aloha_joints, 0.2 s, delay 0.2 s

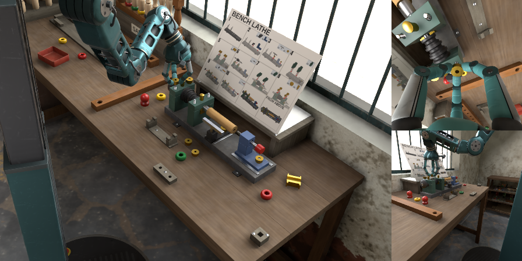R joints -53 25 86 -42 -104 -106, 403 304 165, 0 0 -100, -82 57 0, 20, tips 0 -18 151, 17 10 152, -14 8 152. Torso joints 813. Base. Camera -12 -1047 1093, 27 72 -64, 95 -30 7
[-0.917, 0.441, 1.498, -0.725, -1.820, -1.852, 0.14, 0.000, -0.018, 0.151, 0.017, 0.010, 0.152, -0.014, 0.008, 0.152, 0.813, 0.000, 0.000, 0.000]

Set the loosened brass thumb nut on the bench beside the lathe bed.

[-0.981, 0.269, 1.674, -0.741, -1.882, -1.785, 0.04, 0.000, -0.002, 0.143, -0.005, -0.004, 0.138, 0.007, -0.004, 0.137, 0.813, 0.000, 0.000, 0.001]
